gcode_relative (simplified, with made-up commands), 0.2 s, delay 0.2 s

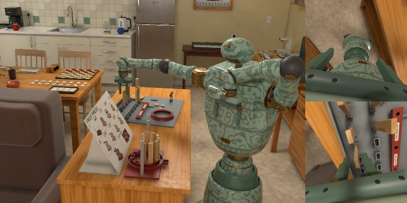R 216 -791 123, 1 0 -100, -54 84 -1, 34. L 288 72 227, 0 0 -100, 0 -100 0, 110. Base. Camera 1534 828 832, -66 -67 -35, -72 70 2

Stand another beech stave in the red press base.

G4 P0
